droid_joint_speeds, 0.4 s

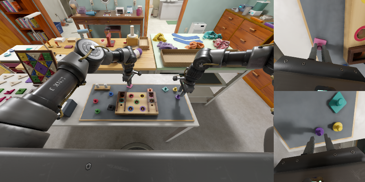R joints 101 38 -122 100 -64 4 60, 521 -317 78, 0 0 -100, 100 1 0, 32. L joints 92 -6 -129 50 -59 26 38, 635 71 44, 0 0 -100, -91 42 0, 16. Torso joints 696. Base. Head 1 53. Camera 124 1 623, 60 1 -80, 2 -100 0

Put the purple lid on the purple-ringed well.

[0.00, 0.00, 0.00, 0.01, 0.00, 0.00, 0.00, 0.70, 0.10, 0.05, 0.10, 0.18, -0.08, -0.05, 0.09, 0.91, 0.000, 0.000, 0.000, 0.000, 0.00, 0.00]
